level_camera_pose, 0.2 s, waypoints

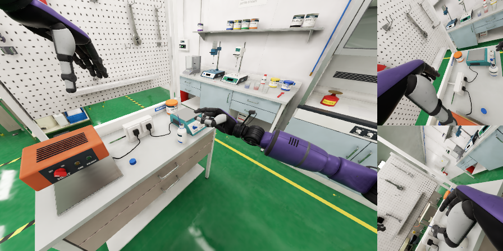R 52 391 669, -100 -7 1, 1 8 100, 38, tips 26 37 210, 26 127 211, 11 76 130, -17 70 116, -37 68 104. L -415 143 540, 0 100 0, 0 0 -100, 168, tips 26 19 216, 37 -183 218, 7 -183 219, -22 -184 213, -49 -181 180. Camera 614, 0 58 82, 100 0 0
R513598417400493501501508600038t500500500i500500500m500500500r500500500l500500500 L396536385500600500500500400168t500500500i500500500m500500500r500500500l500500500

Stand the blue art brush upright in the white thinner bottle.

R518592417400493500500508600038i500500501r500500499
